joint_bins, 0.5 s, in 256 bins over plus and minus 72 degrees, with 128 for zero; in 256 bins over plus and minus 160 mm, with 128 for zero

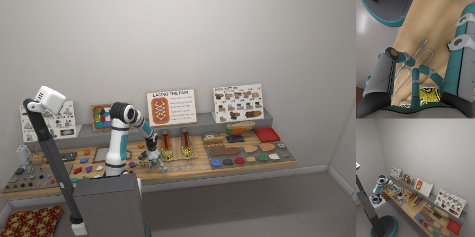R joints 27 21 128 3 35 -8, 413 -173 52, -3 5 -100, 93 -37 -5, 13, tips 0 -15 133, 111 -36 131, 8 12 133, -8 12 133, -111 -36 131. Torso joints 694. Base. Camera -833 -279 1203, 85 -6 -53, -10 -99 -5

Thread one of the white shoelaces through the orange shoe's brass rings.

124 137 128 130 123 132 21 128 128 128 128 128 128 128 128 128 128 128 128 128 128 128 128 128 128 128
